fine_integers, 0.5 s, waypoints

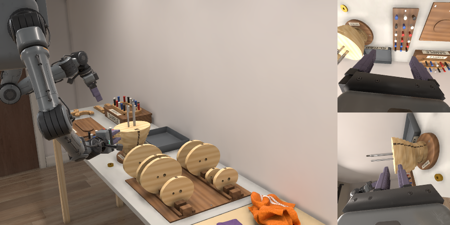R 351 -37 164, 66 75 -8, 3 -14 -99, 24. L 337 301 260, 34 0 -94, 0 100 0, 94. Base. Camera 7 -1783 818, 30 90 -30, 94 -33 -4
35115,-3682,16395,-16167,5079,-6369,2439,33653,30060,25988,-40,27910,-15,9400,0,0,0

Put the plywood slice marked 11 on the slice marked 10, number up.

33944,-16406,17375,-20712,2670,-9365,2439,33638,30029,25960,-46,27912,-9,9400,7,15,-2
